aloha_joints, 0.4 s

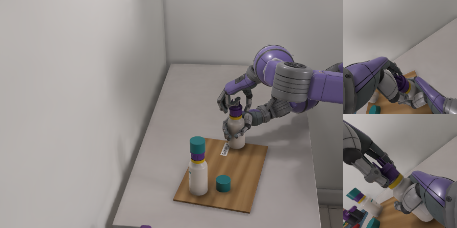R joints 62 32 -60 98 -5 -16 132, 565 52 81, 19 95 -24, 98 -19 0, 15, tips 15 29 123, 21 66 124, 5 53 125, -12 59 119. L joints 131 22 -106 103 61 -77 96, 558 17 162, 0 -1 -100, -99 -16 0, 54, tips 15 -12 124, 24 -81 125, 7 -81 125, -10 -40 66. Torso joints 400. Base. Camera 283 1551 1063, 27 -82 -51, -96 -29 -4
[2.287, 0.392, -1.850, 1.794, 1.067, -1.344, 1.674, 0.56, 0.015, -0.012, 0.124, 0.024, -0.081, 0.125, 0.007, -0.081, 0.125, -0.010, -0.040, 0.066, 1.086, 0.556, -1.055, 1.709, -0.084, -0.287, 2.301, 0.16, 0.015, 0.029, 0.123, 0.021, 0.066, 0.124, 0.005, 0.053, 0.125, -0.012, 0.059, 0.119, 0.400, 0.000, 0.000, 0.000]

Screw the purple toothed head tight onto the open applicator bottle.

[2.262, 0.105, -1.849, 1.420, 1.327, -1.782, 2.301, 0.56, 0.015, -0.012, 0.124, 0.024, -0.081, 0.125, 0.007, -0.080, 0.125, -0.010, -0.041, 0.065, 0.977, 0.480, -0.944, 1.752, -0.201, -0.426, 2.302, 0.00, 0.017, 0.044, 0.119, 0.021, 0.061, 0.123, 0.005, 0.049, 0.123, -0.012, 0.057, 0.119, 0.400, 0.000, 0.000, 0.000]
